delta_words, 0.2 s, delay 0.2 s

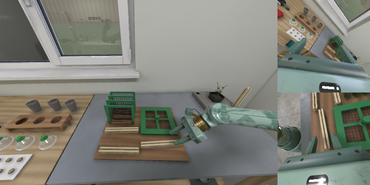R 169 446 261, -70 72 -5, -7 1 100, 44. L -409 97 -15, -6 50 87, 85 -42 30, 110. Base. Head -19 35. Camera 522, 0 58 82, 100 0 0

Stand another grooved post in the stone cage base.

R left 9 down 42 near 1 cw 1 L right 0 B500500500
